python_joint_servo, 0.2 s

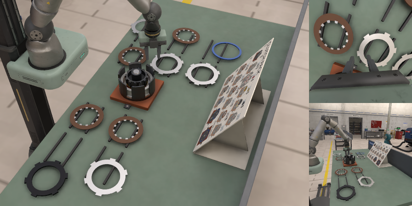R joints -23 26 -1 114 1 40 81, 469 170 60, 0 0 -100, 87 49 0, 38. Torso joints 520. Base. Camera 1011 -1057 1178, -28 63 -73, 92 39 -1
arm.servo_j([-0.393, 0.455, -0.019, 1.988, 0.016, 0.697, 1.421])
arm.gripper.move(0.038)
torso.move(0.520)
base.move(0.000, 0.000, 0.000)

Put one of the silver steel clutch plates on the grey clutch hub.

arm.servo_j([-0.393, 0.460, -0.019, 1.989, 0.015, 0.691, 1.420])
